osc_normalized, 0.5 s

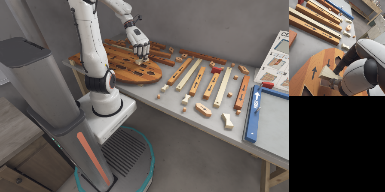R 418 16 953, 0 -2 -100, -26 -97 2, 2, tips 21 51 177, 22 84 178, 9 64 89, -14 60 80, -31 60 72. Base. Camera -265 -478 1409, 59 42 -69, 57 -82 -1

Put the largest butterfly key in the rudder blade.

[0.172, 0.597, 0.003, 0.003, -0.007, 0.086, 0.99, 0.000, 0.000, 0.000, 0.000, 0.000, 0.000, 0.000, 0.000, 0.000, 0.000, 0.000, 0.000, 0.000, 0.000, 0.000, 0.000, 0.000, 0.000]
